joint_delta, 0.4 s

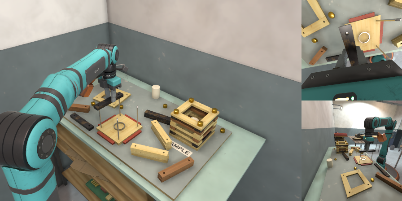R joints -36 0 97 0 83 -150, 547 351 167, -1 0 -100, 10 -99 0, 28. Base. Camera 43 -439 789, 58 59 -57, 73 -69 2

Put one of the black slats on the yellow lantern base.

R500506552500442500494
